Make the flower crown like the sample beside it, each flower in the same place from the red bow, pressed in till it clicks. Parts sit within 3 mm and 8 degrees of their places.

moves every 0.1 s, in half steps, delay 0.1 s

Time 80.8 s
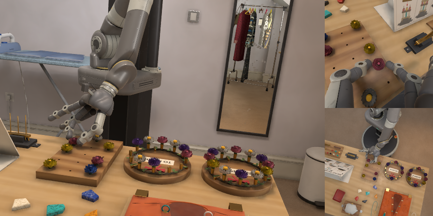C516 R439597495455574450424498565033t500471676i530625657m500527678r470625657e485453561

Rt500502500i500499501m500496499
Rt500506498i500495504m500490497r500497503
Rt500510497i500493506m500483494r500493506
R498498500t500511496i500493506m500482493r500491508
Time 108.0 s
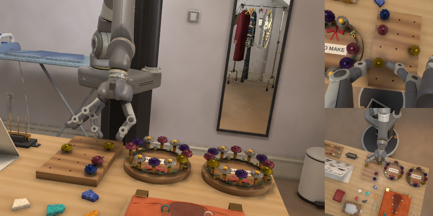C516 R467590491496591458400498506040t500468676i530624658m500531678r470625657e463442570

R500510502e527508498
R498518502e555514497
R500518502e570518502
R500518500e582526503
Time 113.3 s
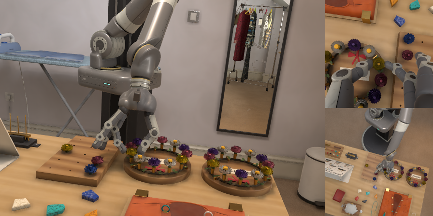C516 R486591469496591458400498506029t500472675i530600675m500525678r470594676e505462570

hold
hold
R500508500t500514495m500480493r500501500
R500518500t500516495m500477492
R500518502m500476492
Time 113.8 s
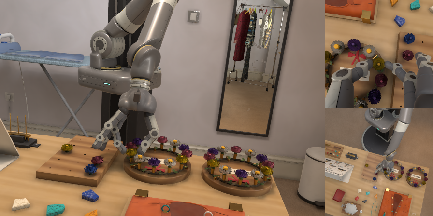C516 R486592469496590457400498506028t500473675i530600675m500525677r470595676e504462569

Rm500476491r500499500
R500506502m500475491
R500494502
R500494502
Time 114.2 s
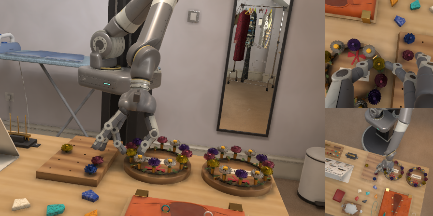C516 R486591469496591458400498506028t500473675i530600675m500525678r470594676e504462570

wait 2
R500498500t500508498m500487496
R500500500t500501500m500500501
Rt500499500m500501500
Rt500497500m500503500
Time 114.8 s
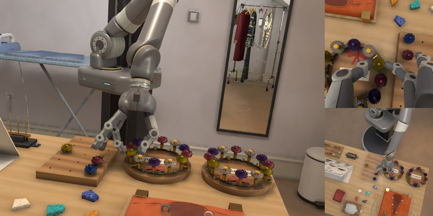C516 R486591469496591458400498506032t500472676i530600675m500527679r470594676e504462570

Rt500496499m500503499
Rt500497500i500502499r500502499
Rt500498500i500504497m500502500r500506498
Ri500513491r500515492
R500492502498498500500t500499500i500518488m500501500r500517491
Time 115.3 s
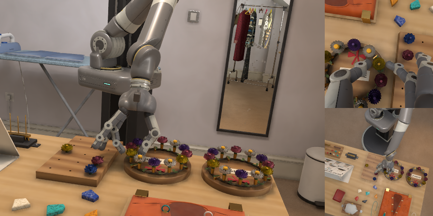C516 R486591469496591458400498506037t500469676i530602673m500529678r470598675e504462570

R499478504498496500500i500516489m500501500r500516490
R501458506496494499500i500512491r500515490
R503444506492492501500i500506495r500512490
R501432506490488501500r500509493
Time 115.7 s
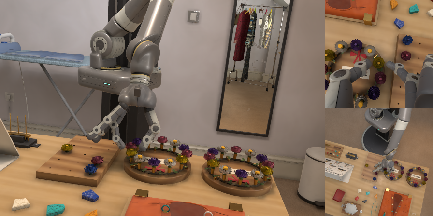C516 R487583470498589454400498501039t500468676i530620662m500530678r470621661e500457575

R501426508488486500500i500505496
R501426508488486500500r500505496e435448544
R503426508488486498500r500503497e426450540
R503432508488486498500i500501499e422454536
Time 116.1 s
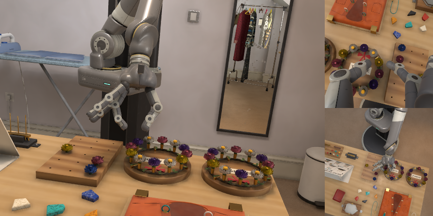C516 R487567471504584446400498490039t500468676i530624658m500530678r470624658e487445585

R501444508488486498500e421462527
R501466506490488499500e425472514
R503484506490488499500e433480503
R503500505492490497500e445486490
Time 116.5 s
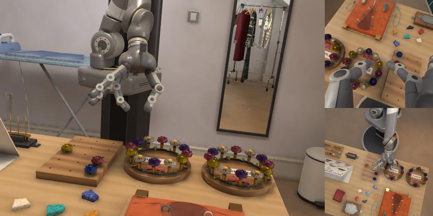C516 R488558473509580441402498482039t500468676i530624657m500530678r470625657e470439588

R501506504494492497500
R499508504494494499500
R499508504496496499500
R500508502498498500500
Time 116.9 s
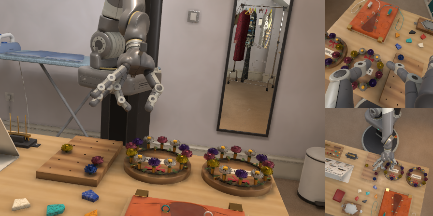C516 R488559473514577438403498476039t500468676i530625657m500530678r470625657e462437585

hold
R502502500
hold
hold
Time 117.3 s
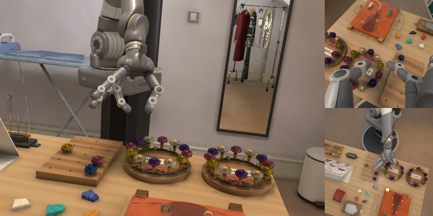C516 R489560474514577437403498476039t500468676i530625657m500530678r470625657e461437584

hold
hold
hold
hold
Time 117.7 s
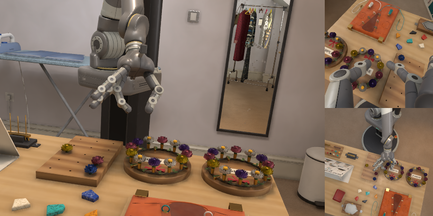C516 R489560473514577437403498476039t500468676i530625657m500530678r470625657e461437584

hold
hold
hold
hold
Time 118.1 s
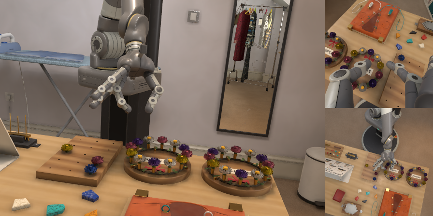C516 R489560473514577437403498476039t500468676i530625657m500530678r470625657e461437584

done
